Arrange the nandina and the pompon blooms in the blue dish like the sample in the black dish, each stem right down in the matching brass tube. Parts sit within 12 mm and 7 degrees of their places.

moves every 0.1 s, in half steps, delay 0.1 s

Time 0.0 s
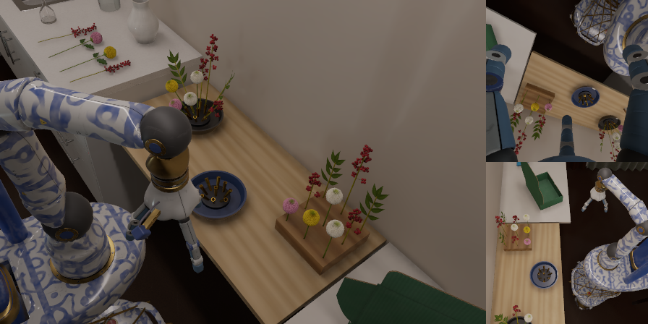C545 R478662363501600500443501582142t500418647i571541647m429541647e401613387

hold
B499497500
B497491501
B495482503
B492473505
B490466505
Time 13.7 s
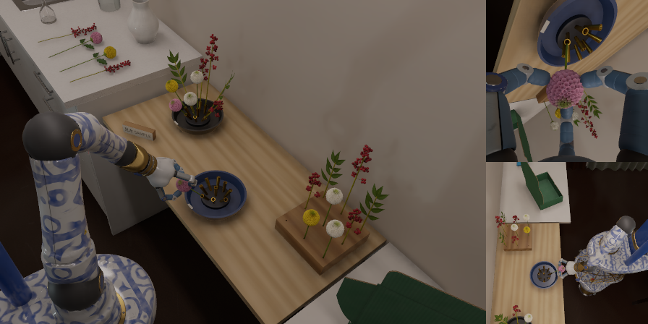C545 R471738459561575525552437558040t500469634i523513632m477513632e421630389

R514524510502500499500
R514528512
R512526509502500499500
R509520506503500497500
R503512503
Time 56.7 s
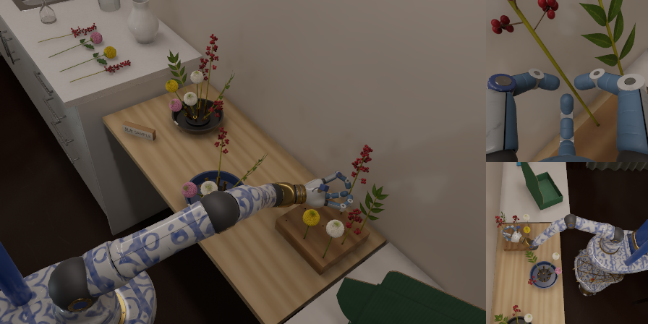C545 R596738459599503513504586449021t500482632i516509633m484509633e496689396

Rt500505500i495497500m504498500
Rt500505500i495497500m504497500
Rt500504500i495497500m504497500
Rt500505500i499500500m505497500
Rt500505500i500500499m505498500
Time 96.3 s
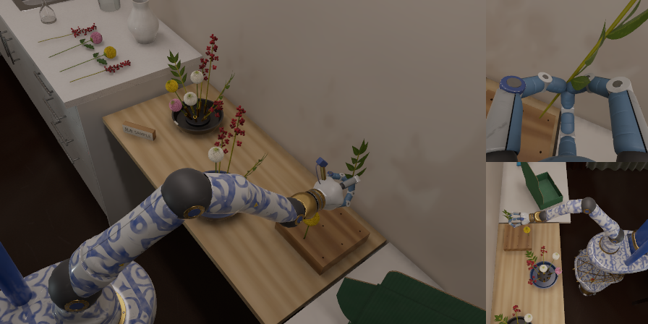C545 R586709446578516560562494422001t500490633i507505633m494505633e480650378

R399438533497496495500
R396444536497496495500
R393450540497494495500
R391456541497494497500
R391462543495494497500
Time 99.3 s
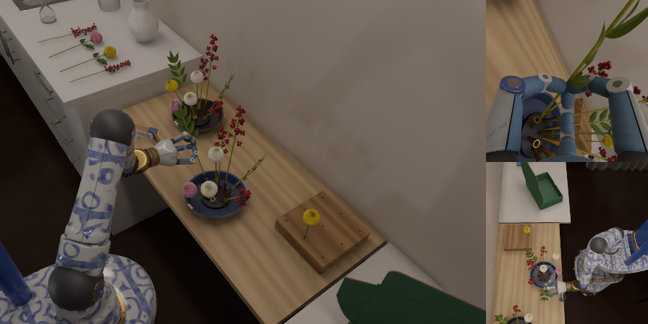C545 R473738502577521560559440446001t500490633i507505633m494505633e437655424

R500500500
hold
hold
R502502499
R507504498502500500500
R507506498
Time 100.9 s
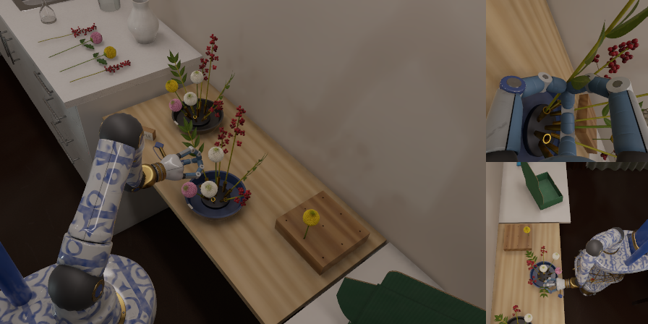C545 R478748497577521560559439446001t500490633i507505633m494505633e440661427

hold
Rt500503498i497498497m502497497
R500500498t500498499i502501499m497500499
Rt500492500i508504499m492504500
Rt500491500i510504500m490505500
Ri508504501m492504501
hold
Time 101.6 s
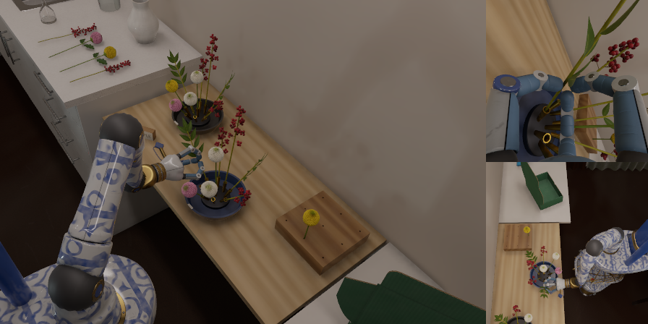C545 R478748497577521560559439446014t500484633i512507632m488507632e440661427

hold
hold
R490498489t500498500i502501500m498501500
R478496480t500493500i507504500m493504500
R470494472t500487500i511506500m489507500
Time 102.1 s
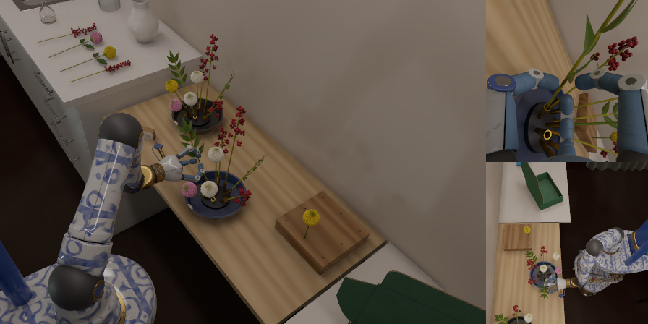C545 R477748495577521560559439446024t500480633i517510633m483510633e440660427

R468494472t500486505i514508507m486508507
R465488483500500502500t500487508i512507508m488507508
R462478497501502506500i507504506
R457464508504502507500t500496504
R449452516508502510500t500497503
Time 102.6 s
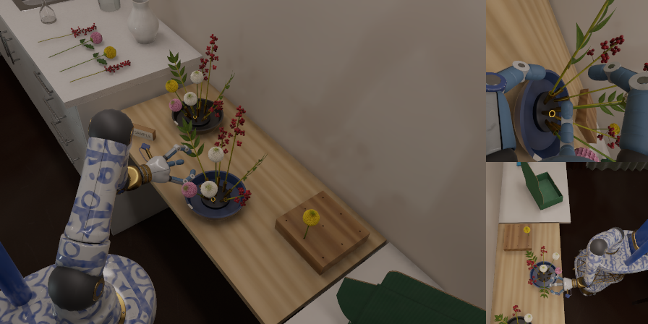C545 R467744491577523560560442446061t500461640i533519640m467519640e436656425

R439436520509502513500t500499500
R435422523509500513500
R439412520512500511500t500502498
R447406516514502512500t500501499
R466410506514502510500t500501500
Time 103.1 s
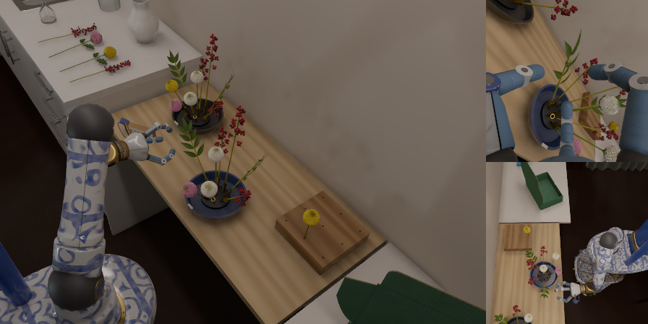C545 R451724496574525562566454440062t500461641i533519641m466520641e429645415

R484416496515500508500
R508422483513500505500
R527426474514500503500
R547428460512500501500
R564432450512500501500
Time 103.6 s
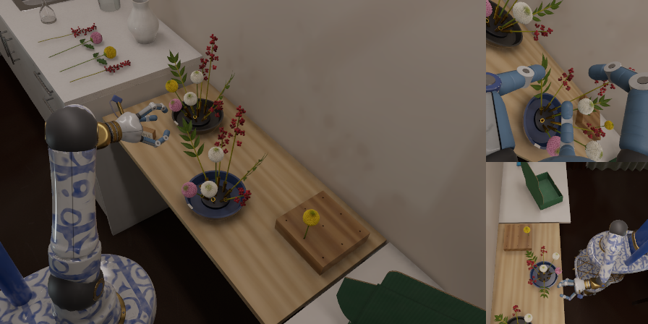C545 R451702492573522565568466435061t500461641i533519641m466520641e427634398

R576438440512500501500
R586446437511502498500
R590456436508502500500
R592464434506502501500
R593472430503502503500
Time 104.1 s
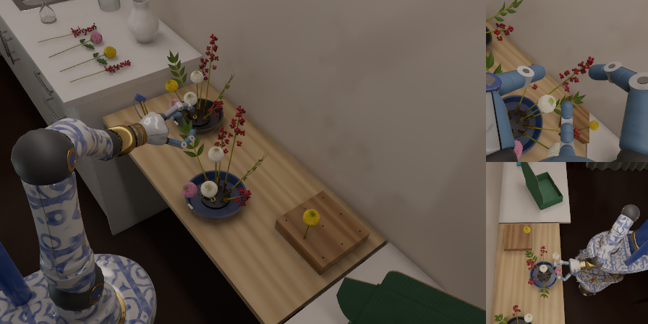C545 R474687476573516567568473432061t500461641i533519641m466520641e424626373

R595478431503502505500
R596488429500504508500
R594500428497504514500
R587516429495506519500
R583532432491506527500
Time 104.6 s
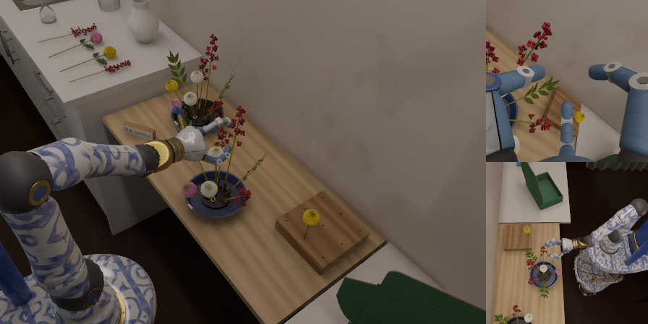C545 R500684457573522565568479430061t500461641i533519641m466520641e419625358

R576548434483506537500
R571564437477508544500
R569574447474508549500
R571580454470508554500
R577572461469504552500
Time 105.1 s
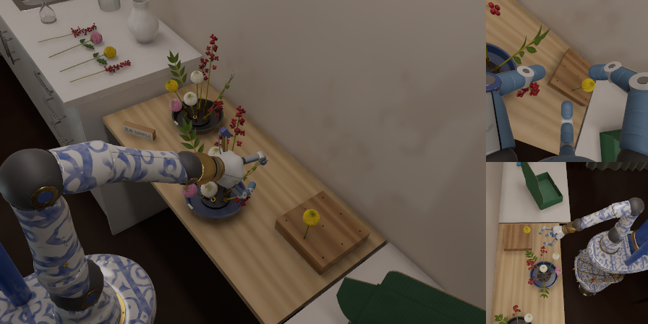C545 R520701440561560552569492429061t500461641i533519641m466520641e424625360

R589560466468502548500e586522595
R599546475467502543500
R606534481468500538500
R605530482473500533500
R596528488477498525500
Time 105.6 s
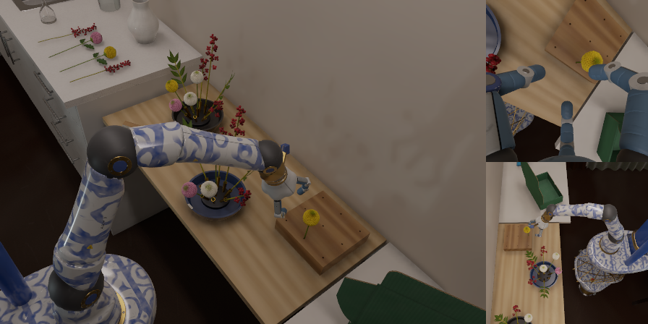C545 R545716432530591528570499428061t500461641i533519641m466520641e450633385

R575530496483498519500
R555534501488498514500
R534532504494500507500
R519526505498500501500
R507514504500500500500
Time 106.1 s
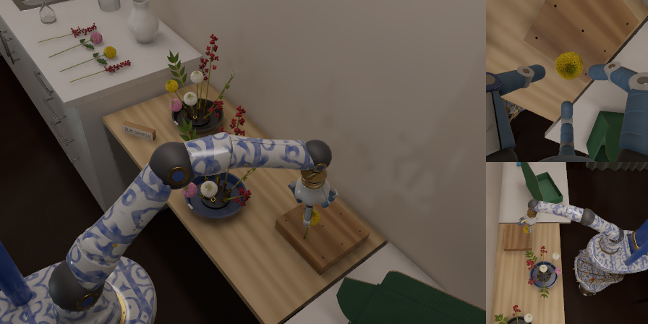C545 R560725431516597516571500429061t500461641i533519641m466520641e473652396

hold
hold
hold
hold
R502518500
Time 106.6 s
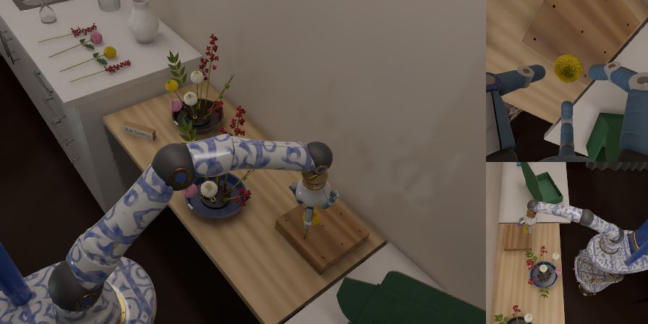C545 R561726431516597516571500429061t500461641i533519641m466520641e474654397

R505536503498500500500
R509546506
R508546508
R505536505
R503526503
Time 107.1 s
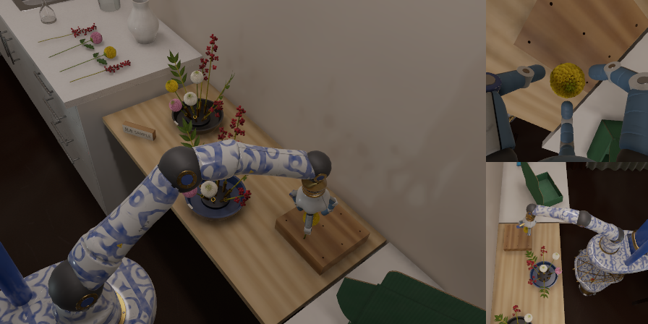C545 R563736433516598515571499429061t500461641i533519641m466520641e477657399

R502512500
R502504500
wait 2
Rt500502498i498499497m503498497
R500500502t500505494i496498494m505497494
Ri496498494
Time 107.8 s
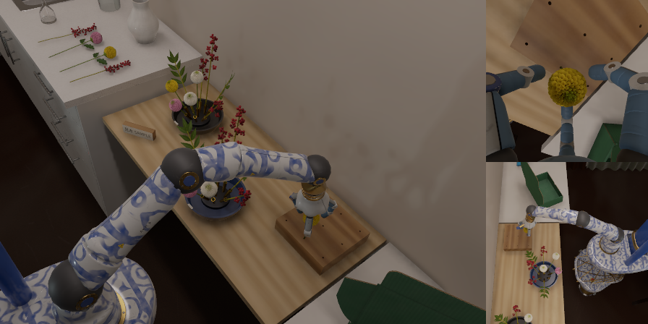C545 R563739433516598515571499429060t500462640i533519640m467519640e478659399

Ri496498495m504498495
Ri496497497m504498497
Rt500501499m503498498
Rt500502498
Rt500503498
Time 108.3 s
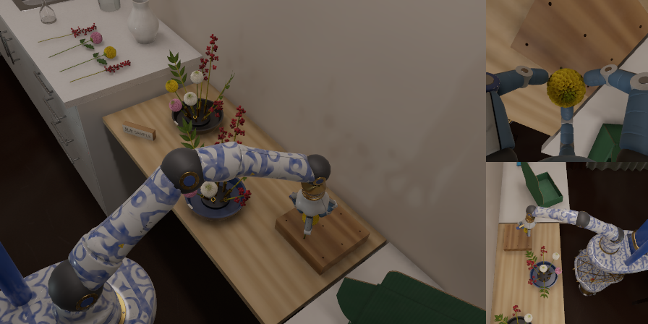C545 R563739433516598515571499429047t500467635i526515633m474515633e478659399

Rt500504499
Rt500501501i497498499m503498499
Ri495498498m505497498
Rt500501500i495497498m505497498
R500498500t500503498
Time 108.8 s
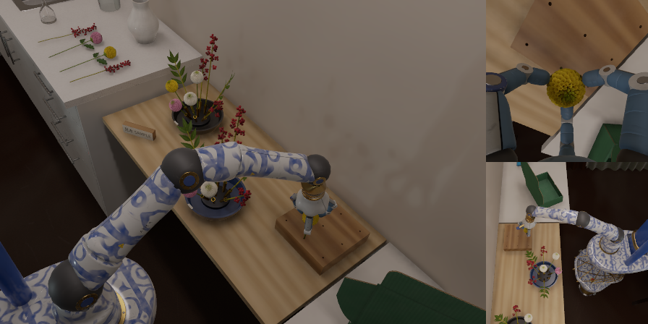C545 R563739433516598515571499429044t500468634i525514632m475514633e478659399

R500494500
R500486500
R498478500
R498464500
R500452500
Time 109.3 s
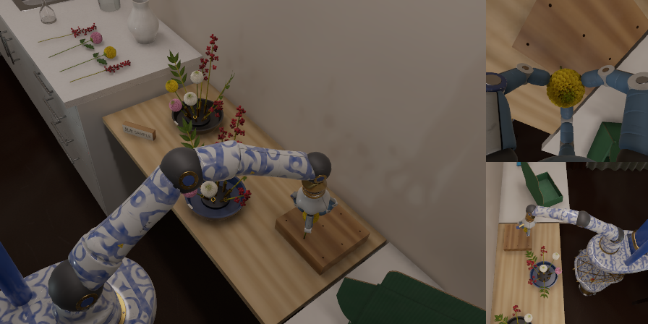C545 R563736433516598515571499429042t500469633i525514632m476514632e477658399

R500450500
R500454500
R500472500
hold
hold
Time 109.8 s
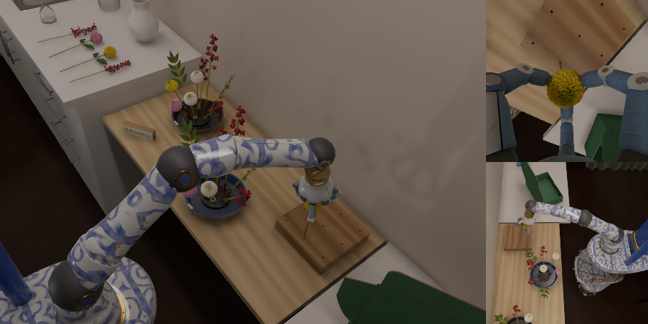C545 R563725433516598515571499429041t500469633i524513632m476514632e476656398

hold
R493486502499498498500
R482472508498494493500
R465462516496490491500
R451458523494486490500
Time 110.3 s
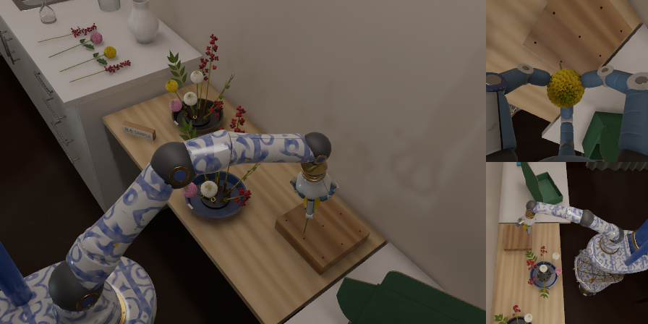C545 R560721434519597515573496432041t500469633i524513632m476513632e474653398

R437452532493482486500
R421444536492480484500
R410440540492478484500
R405438543494478484500
R402440540496478484500
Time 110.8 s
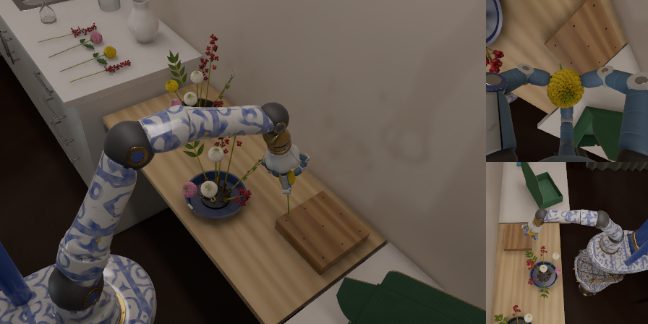C545 R540707444530594513582481446041t500469633i524513632m476513632e453639396

R398440537497480485500
R396446530501484486500
R393454525503486488500
R393470517504488491500
R396488512506488493500
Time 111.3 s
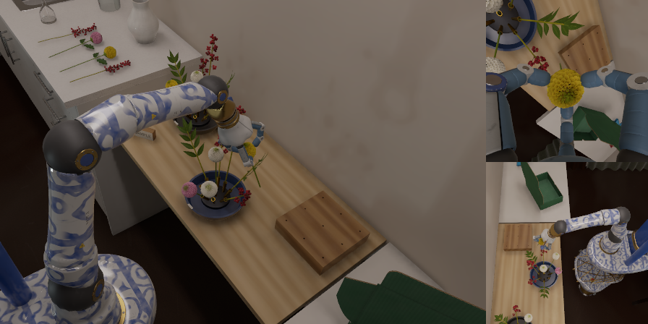C545 R512692452541589520586469460040t500469633i524513632m477513632e433628382

R398510512503486495500
R401528517499484494500
R404546530497484495500
R410560542493486496500
R419568554491488496500
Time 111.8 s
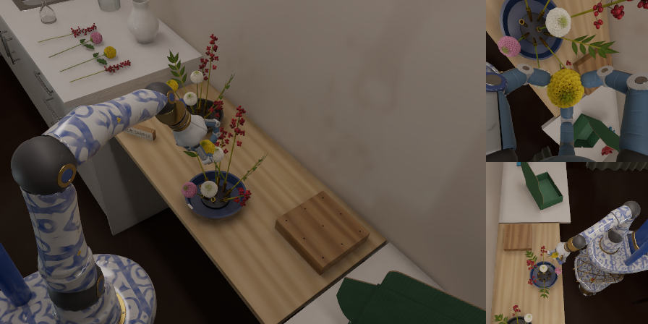C545 R485699458544586527589464472040t500469633i524513632m477513632e426625368

R427572564491490496500
R437572565490492498500
R448566561490492498500
R458558554492492498500
R469552544492494498500t500501500
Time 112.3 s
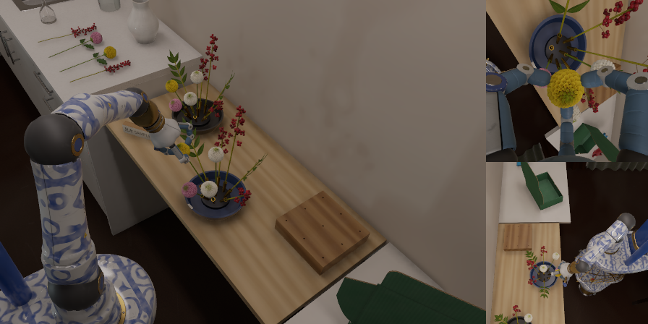C545 R467718474545587522589458483040t500469633i524513632m477513632e423629386

R482542531494496499500e484520550
R493532521498496500500e488514532
R496516509
R500504502t500502499i498498499
hold
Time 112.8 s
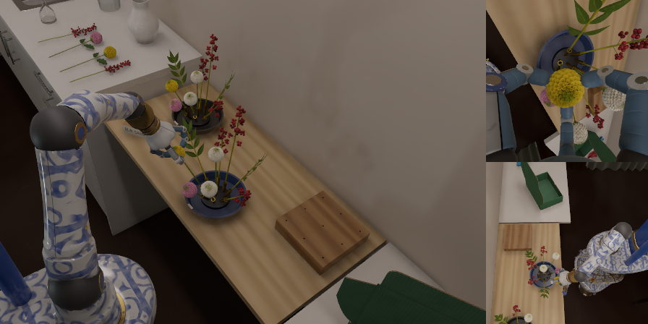C545 R463727481545587520589457487041t500469634i524513632m476513632e421634398

hold
R504504499
R509508498500500502500
R513516497
R515524497
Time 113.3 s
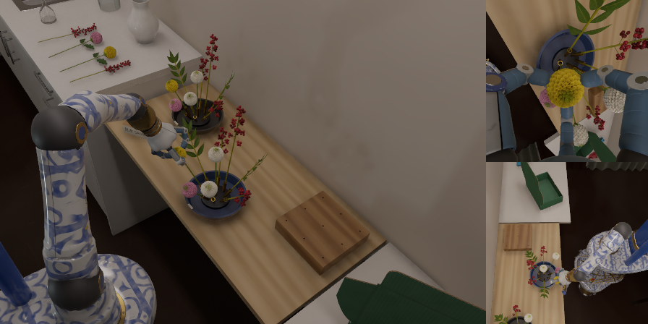C545 R464728481544587520590458487041t500469633i524513632m477513632e421634398

R515532497499500498500
R513534497
R511530498500500498500
R511524498501500496500
hold
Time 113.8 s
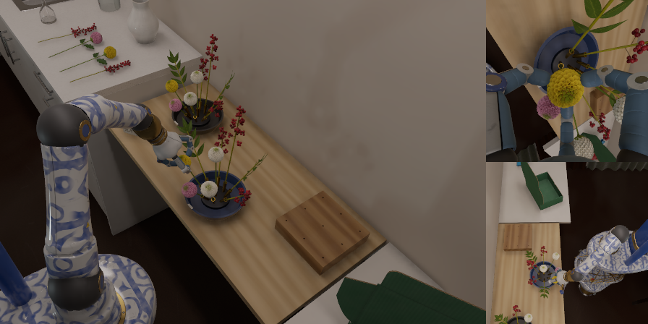C545 R468736480546587520589456487041t500469633i524513632m477513632e421636402

R500504498
hold
hold
Ri497499499m502498499
Rt500501500i498500500m501499500
R500500500i499500500
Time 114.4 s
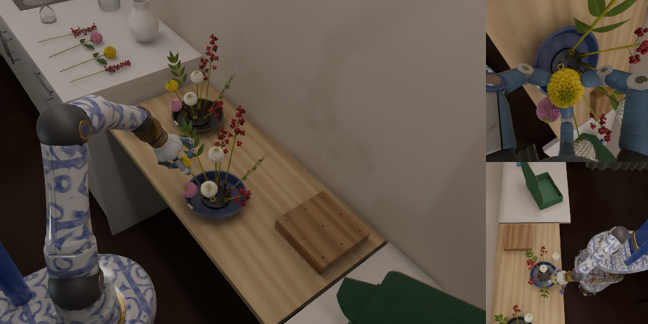C545 R468737480547586520588455487040t500469633i524512632m477513632e421637403

R502502500t500499500i501500500m500501500
R500502502t500498502i502500500m499501500
Ri502501500m498501500
R498500501t500497504i503501500m497502500
R496496501t500494507i507505507m492505507
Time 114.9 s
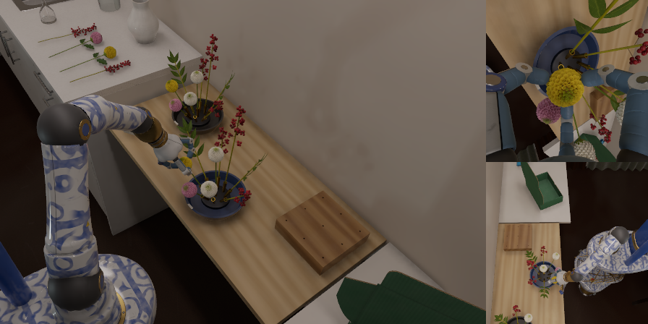C545 R468738480547586520588455487044t500467635i526513632m475514632e421637404

R488486497t500491510i508505510m491505510
R483470494i507505509m492505509
R476454490t500495504i504503505
R470444489t500499500
R464438487498500501500t500501497
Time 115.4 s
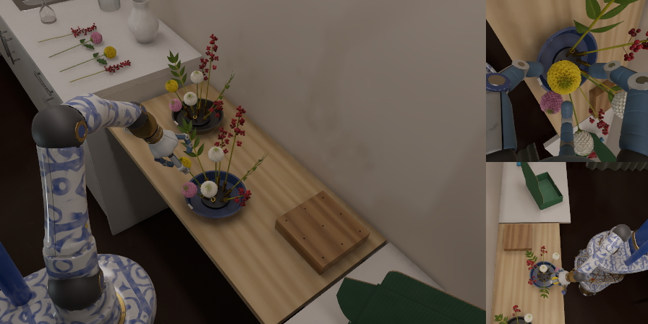C545 R465732479547586520588455487066t500457646i535520643m465520643e420634399

R461440490497500505500t500503497
R455448497495500513500t500501498
R450456504492500517500
R449460506492502517500
R452462505495502513500
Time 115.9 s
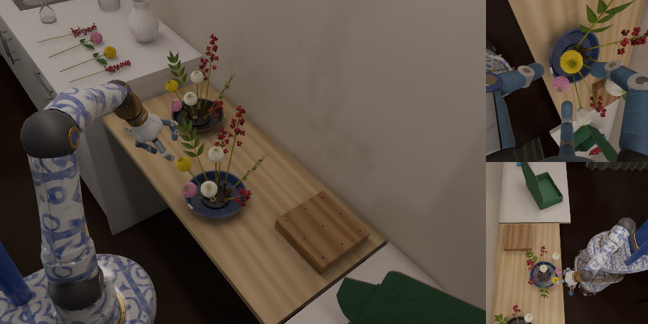C545 R453717477540590517592462489066t500459643i536520643m464521643e420631391

R460468503496500509500
R473478502
R487488501
hold
R500500500
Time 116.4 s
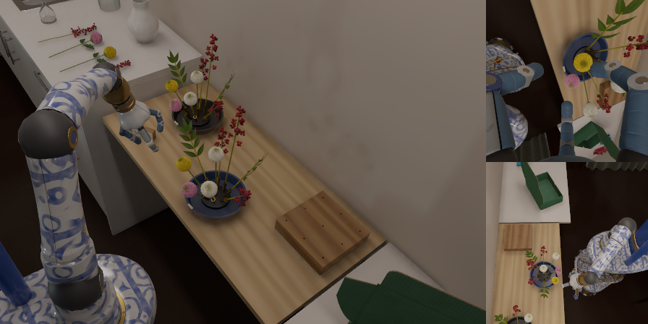C545 R443710478534593514594468490066t500459643i536520643m464521643e419630390

hold
hold
hold
hold
hold
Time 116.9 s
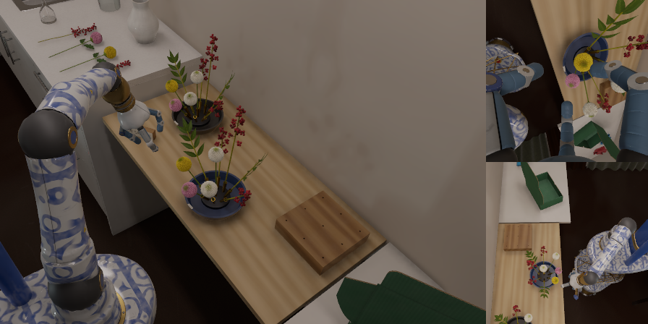C545 R443710478533593514594468490066t500459643i536520643m464521643e419630390

hold
hold
hold
hold
hold
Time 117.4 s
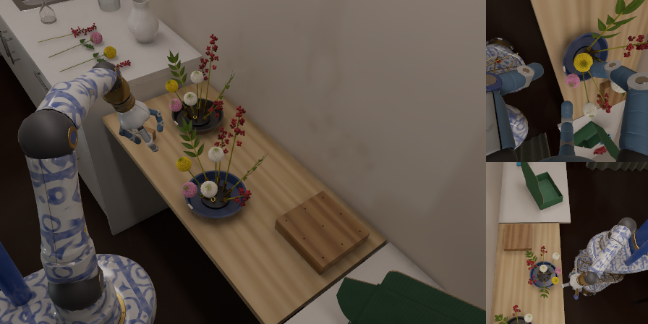C545 R443710478533593514594468490066t500459643i536520643m464521643e419630390

done
